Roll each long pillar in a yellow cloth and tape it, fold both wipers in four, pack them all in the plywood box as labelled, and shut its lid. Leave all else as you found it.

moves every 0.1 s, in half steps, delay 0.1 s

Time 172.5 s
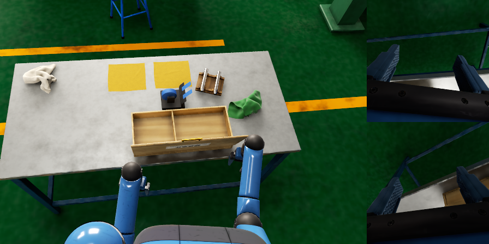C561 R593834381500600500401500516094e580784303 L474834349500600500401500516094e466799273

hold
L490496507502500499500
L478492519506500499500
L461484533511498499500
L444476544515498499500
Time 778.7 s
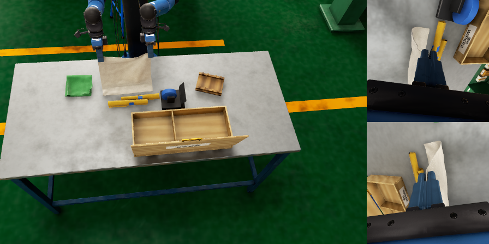C561 R421813508506594466484535592004e407792599 L483813519505594466516465408002e506791607

L501502502
hold
L500500500
hold
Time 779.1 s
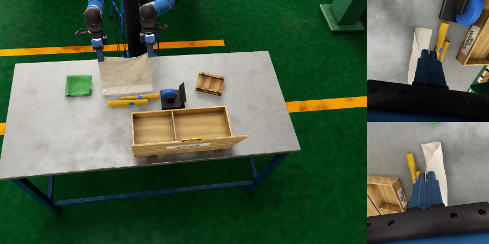C561 R421814509506594466484534593004e407792600 L483814519506594467516466407002e506791607

hold
hold
hold
L500500500
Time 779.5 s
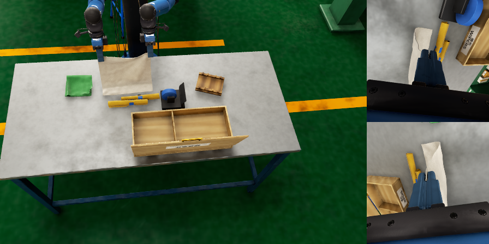C561 R421813509506594466484534593004e407792600 L483814519506594467516466407002e506791607

hold
hold
hold
hold
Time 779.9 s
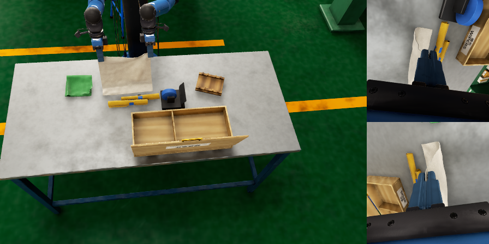C561 R421814508506594466484534593004e407792600 L483814519506594467516466407002e506791607

hold
hold
hold
hold
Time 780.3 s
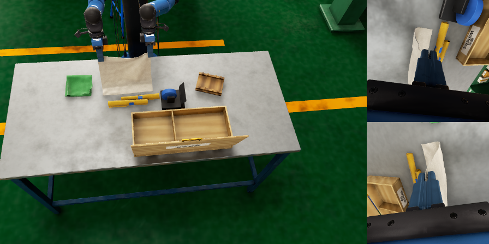C561 R421813509506594466484534593004e407792600 L483814519506594467516466407002e506791607

hold
hold
hold
hold
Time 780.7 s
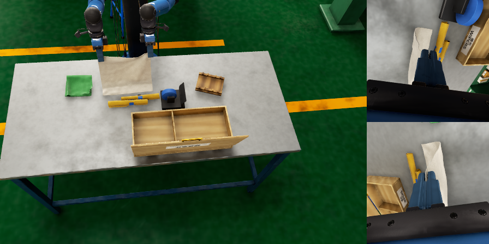C561 R421813509506594466484534593004e407792600 L483814519506594467516466407002e506791607

hold
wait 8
R499500503 L501500502
R498508508503500501500 L499506507501500502500
R497514515504500500500 L497514515504500503500
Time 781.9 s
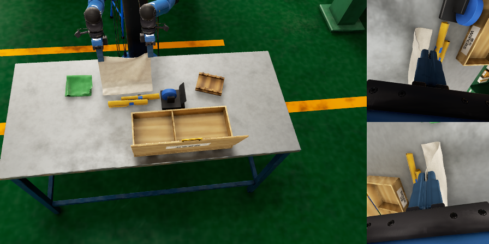C561 R421814509506594467484533593004e407793600 L483814520505594467516466407002e507791607

R496522522505500502500 L495524523505500502500
R496530530507500501500 L494530531507500501500
R496532534507500501500 L496532534509500500500
R493530533508500502500 L495530532510500501500
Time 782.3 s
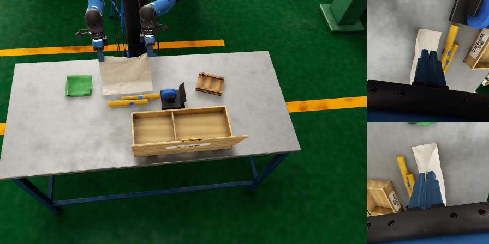C561 R420820515505596472484529594004e406793606 L482820526505596472516471406002e508792612

R495528532508500502500 L495528532508500502500
R495528532510500501500 L495528532508500502500
R495528532509500500500 L495528532508500502500
R495526532507500501500 L495526532510500501500
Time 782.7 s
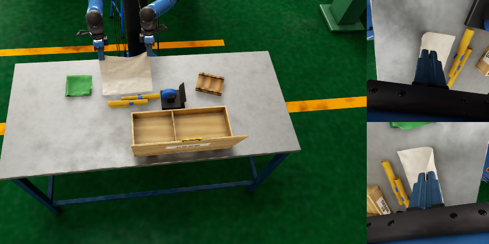C561 R419827522504597478484522596004e406792611 L480827533503597478517477404002e510792616

R495524532505500502500 L494524531507500501500
R495524532507500501500 L495524532507500501500
R494524531507500501500 L495522532507500501500
R496522530505500502500 L494522531505500502500
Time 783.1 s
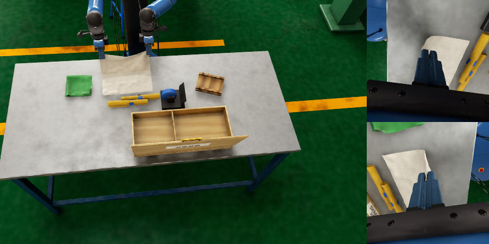C561 R418832529503598483484517597004e405792616 L479832540503598483517483403002e511793620

R496520530505500502500 L494522531505500502500
R496520530505500502500 L496520530507500501500
R494520531507500501500 L496520530507500501500
R496518530507500501500 L496518530505500502500
